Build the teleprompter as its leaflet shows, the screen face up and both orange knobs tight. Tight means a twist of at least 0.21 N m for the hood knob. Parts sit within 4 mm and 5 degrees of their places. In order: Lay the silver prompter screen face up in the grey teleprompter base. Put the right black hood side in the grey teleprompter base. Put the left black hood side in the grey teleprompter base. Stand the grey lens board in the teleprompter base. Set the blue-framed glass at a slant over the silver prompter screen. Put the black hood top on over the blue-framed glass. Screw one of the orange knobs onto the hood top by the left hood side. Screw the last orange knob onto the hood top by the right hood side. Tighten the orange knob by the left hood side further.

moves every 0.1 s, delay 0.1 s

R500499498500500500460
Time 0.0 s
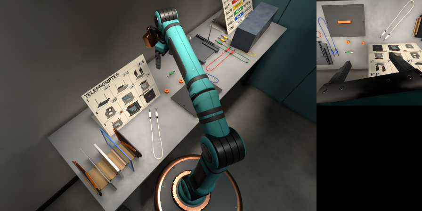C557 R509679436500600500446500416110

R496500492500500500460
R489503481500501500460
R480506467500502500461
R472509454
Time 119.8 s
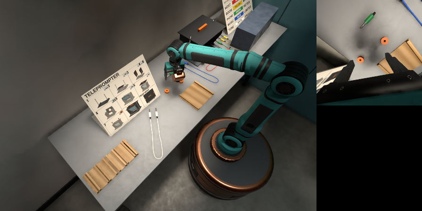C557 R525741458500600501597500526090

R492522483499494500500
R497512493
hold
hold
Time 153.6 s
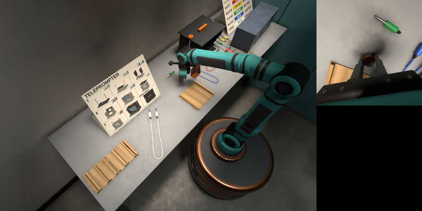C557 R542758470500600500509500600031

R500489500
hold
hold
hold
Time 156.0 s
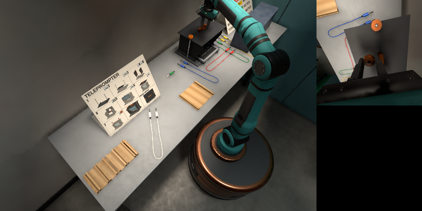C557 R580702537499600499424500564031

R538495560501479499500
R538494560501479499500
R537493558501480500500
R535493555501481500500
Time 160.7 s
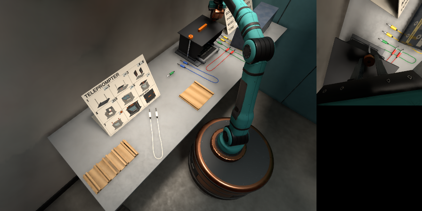C557 R602713574500600500600500490031

R500500499500572500500
R501500499500573500500
R501500498500573500500
R501500498500573500500
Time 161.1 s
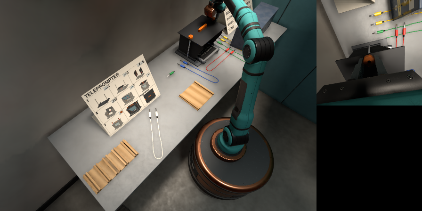C557 R602713574500600500565500424031

R501500498500573500500
R501500498500573501500
R501500498500573501500
R501500498500574501500
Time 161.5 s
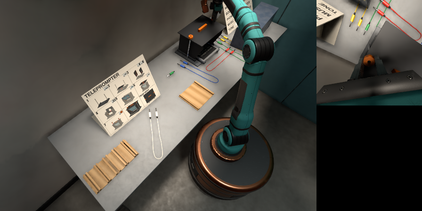C557 R602713574500600500487500401031

R501499497500574500500
R501499497500574500500
R501499497499573500500
R501499497499573500500
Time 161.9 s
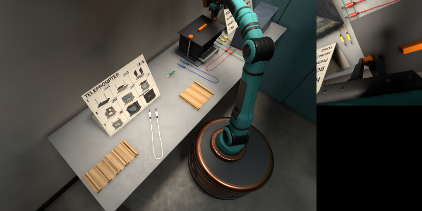C557 R602713574500600501418500443031

R500499497500573501500
R500499497500573501500
R500499497500573501500
R500499497499573501500
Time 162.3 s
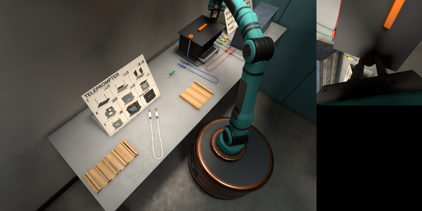C557 R602713574500600501403500523031

R500499497499574501500
R500499497500574501500
R499499497500573501500
R499499497500573501500
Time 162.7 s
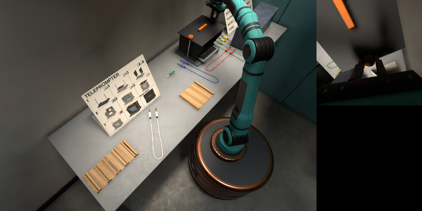C557 R603713574500600501452500587031

R499499497500573501500
R499499498500573501500
R499499498500573501500
R499499498500573501500
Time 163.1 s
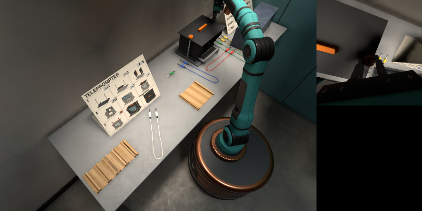C557 R603713574500600501532499595031

R499499498500570501500
R499499498500550501500
R499499499500528501500
hold
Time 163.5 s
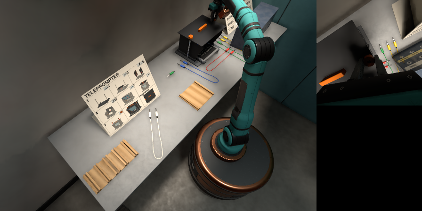C557 R603713574500600501589499545031

hold
hold
hold
R499499499500477500515
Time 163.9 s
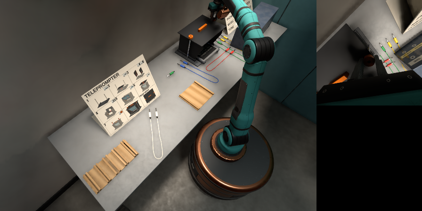C557 R603713574500600500593500537031

R499499499500454500513
R500499499500435500500
R501498498500430501500
R501498498500429500500
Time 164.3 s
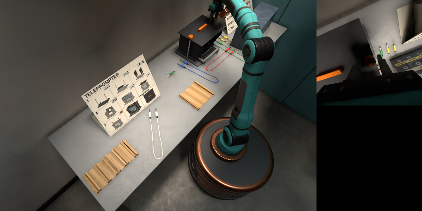C557 R602714574500600500571500570046

R500498498500429500500
R500498499501428500500
R500498499500428500500
R501498499501428500500
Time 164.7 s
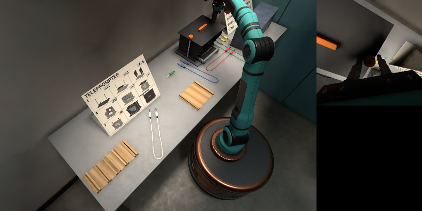C557 R602714574500600500497500600044

R501498498501429500500
R500498498501429500500
R500498498500429500500
R500499499500428500500
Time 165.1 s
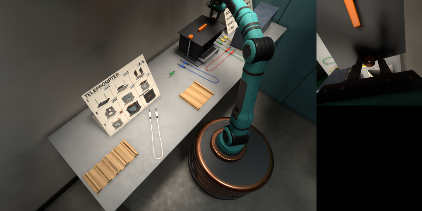C557 R602713574500600500425500566044

R501499499500428500500
R501499499501428500500
R501498498501429500500
R500498498501429500500
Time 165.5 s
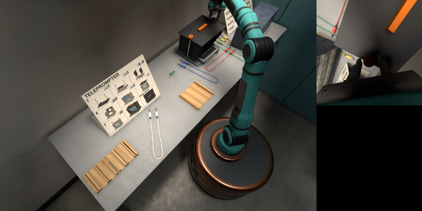C557 R602714574500600500401500490044

R500498498500429500500
R500498499500428500500
R501499499500428500500
R501499499500428500500
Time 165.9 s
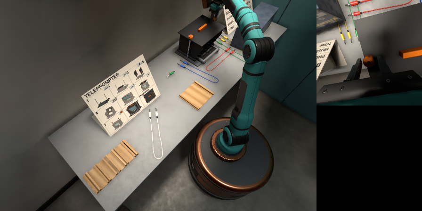C557 R602713574500600500440500420044

R501499499500429500500
R500498499500429500500
R500498499500429500500
R500498499500428500500
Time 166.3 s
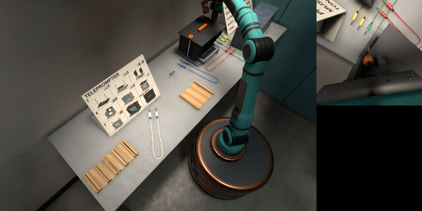C557 R602714574500600500517500402044

R500498498500428500500
R500499498500428499500
R500499498500433499500
R501498499500452500500
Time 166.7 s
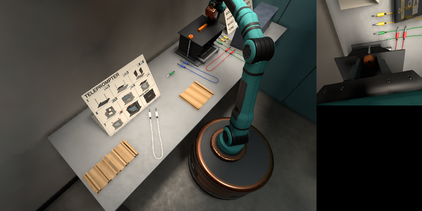C557 R602714574499600500584501446044

R501498499500477500475
R501498499500514500500
R500499499500543500500
R500499498500563500500
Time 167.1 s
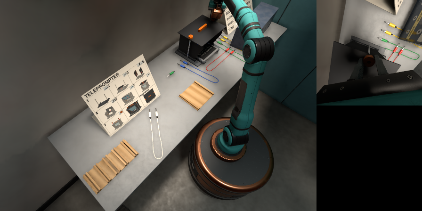C557 R602713574500600500598500481029

R500499498500570500500
R500499498500572500500
R500499498500572500500
R501499498500572500500
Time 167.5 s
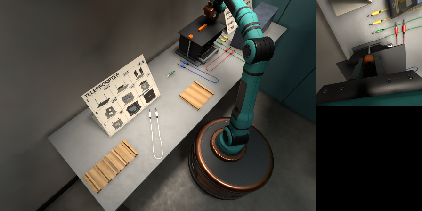C557 R602714574500600500559500419029

R501499498500571501500
R501499498500571501500
R501499498500571501500
R501499498500572500500
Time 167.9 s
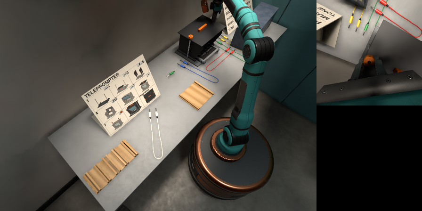C557 R602714574500600500481500402029

R500499498500572500500
R500499498500572500500
R500499498500572501500
R500499498500571501500
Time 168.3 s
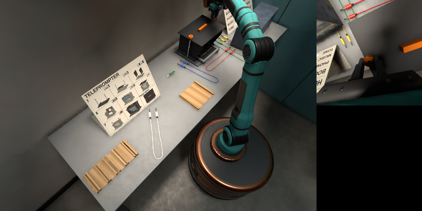C557 R602714574500600500415500447029

R500499498500571501500
R500499497500571501500
R500499497500572501500
R500499498500572501500
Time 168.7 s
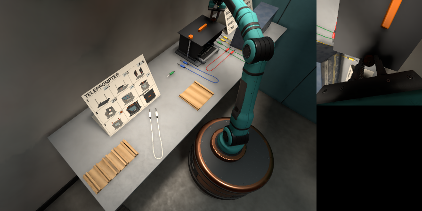C557 R602714574500600500403500526029

R500499498500572501500
R500499498500572501500
R500499498500572500500
R500499498500571500500
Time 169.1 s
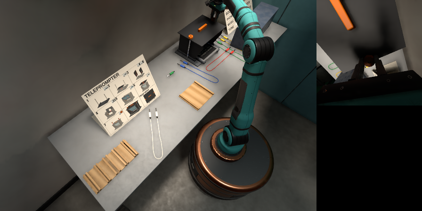C557 R603714574500600500454500589029

R500499498500571500500
R500499498500571500500
R500499498500572500500
R500499498500572500500
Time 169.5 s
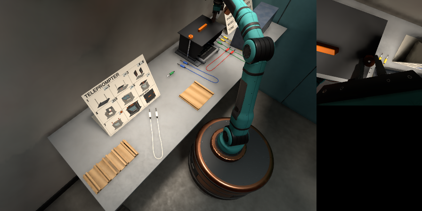C557 R603714574500600500533500594029

R500499498500568500500
R500499498500549500500
hold
hold
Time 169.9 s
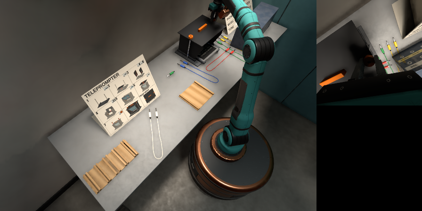C557 R602714574500600500589500545029

hold
hold
R500499498500477500515
R500499498500454500500
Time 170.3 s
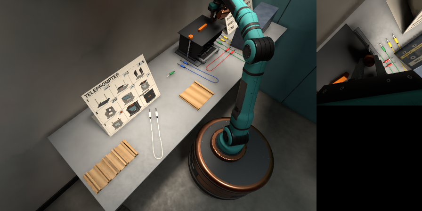C557 R602714574500600500593500537029

R500498499500434500500
R501498499500428500500
R501498499500427500500
R501498498500427500500
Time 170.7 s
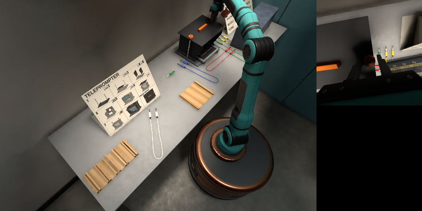C557 R602714574500600500555500584044

R500498498501427500500
R500498498501427500500
R500498499501428500500
R500498499500428500500
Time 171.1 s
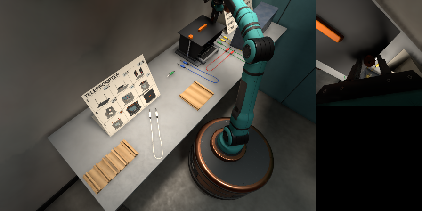C557 R602714574500600500474500597044

R500499499500428500500
R500499499500427500500
R501498498501427500500
R501498498501427500500
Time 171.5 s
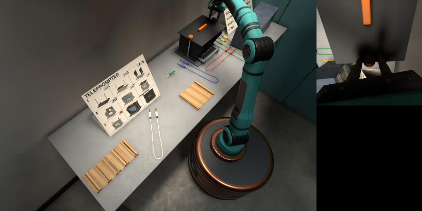C557 R602714574500600500411500546044

R501498498501427500500
R500499499500427500500
R500499499500427500500
R500499499500428500500
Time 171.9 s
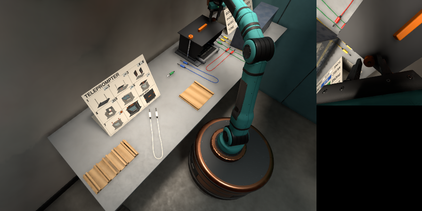C557 R602714574500600500406500465044

R501498499500428500500
R501498498500428500500
R501498499500427500500
R500498499500427500500
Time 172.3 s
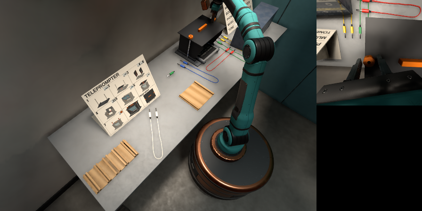C557 R602714574500600500463500407044

R500498499500427500500
R500499499500427500500
R500499498500428500500
R500499498500431500500
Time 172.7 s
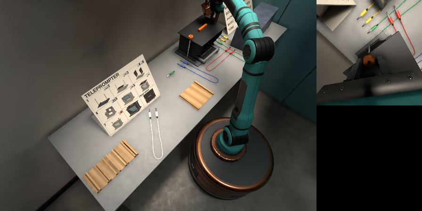C557 R602714574500600501544501410044

R500498498500451500500
R501498499500477500475
R501498499500514500500
R501499499500544500500
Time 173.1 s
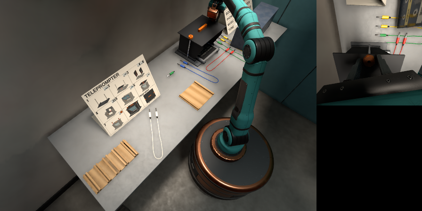C557 R602714574499600500588501453044

R500499498500563500500
R500499498500571500500
R500499498500573500500
R501499498499574500500
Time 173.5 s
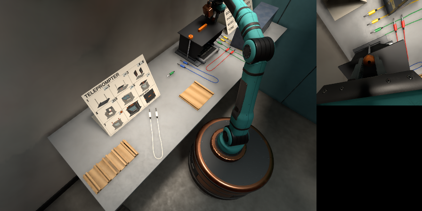C557 R602714574500600501549501413030

R501499498499573500500
R501499498500573501500
R501499498500573500500
R501499498500574501500
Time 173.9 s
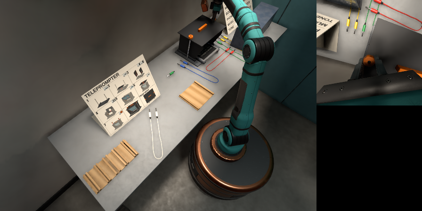C557 R602714574500600500468500405030

R500499498500574500500
R500499498500573500500
R500499498500573500500
R500499498500573501500
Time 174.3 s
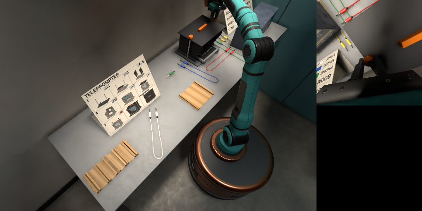C557 R602714574500600500408500461030

R500499498500573501500
R500499498500573501500
R500499498500573501500
R500499498500574501500
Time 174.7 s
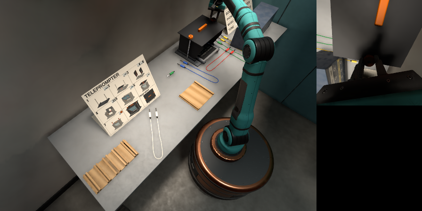C557 R602714574500600500409500542030

R500499498500574500500
R500499498500573500500
R500499498500573500500
R500499498500573500500
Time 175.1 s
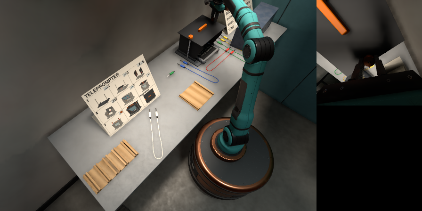C557 R603714574500600500471500596030

R500499498500573500500
R500499498500573500500
R500499498500573501500
R500499498500569501500
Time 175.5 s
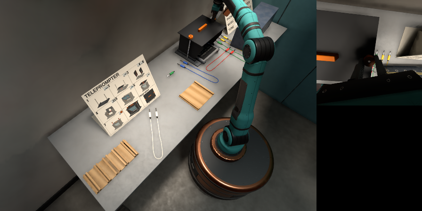C557 R603714574500600500551500586030

R500499498500549501500
R500499498500527500500
hold
hold
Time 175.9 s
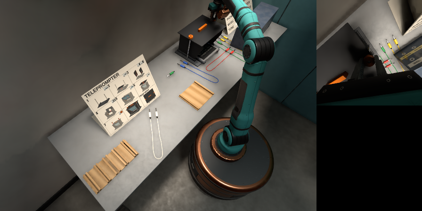C557 R602714574500600501592500539030

hold
hold
R500499498500477500515
R500499498500455500500
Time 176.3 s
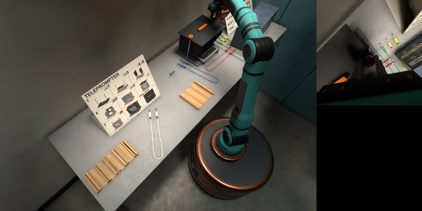C557 R602714574500600501593500537030

R500499498500436500500
R500498499500431500500
R501498499500430500500
R501498499500430500500
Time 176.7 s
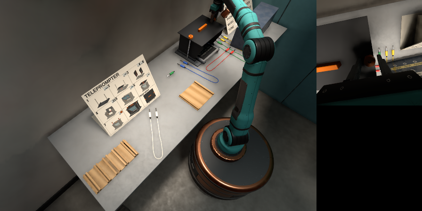C557 R602714574500600500557500582045

R501498499500430500500
R500498499501430500500
R500499499501431500500
R500499498501431500500
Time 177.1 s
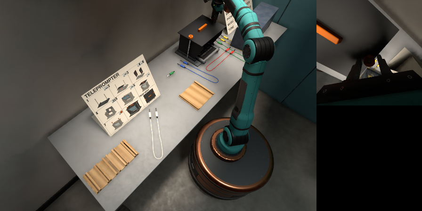C557 R602714574500600500480500598045

R500498498501431500500
R500498498501430500500
R501498498501430500500
R501499499500430500500
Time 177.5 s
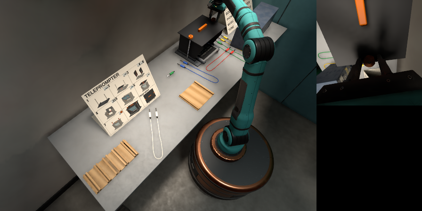C557 R602714574500600500416500554045

R501499499500430500500
R500499499500430500500
R500498498501431500500
R500498498501431500500
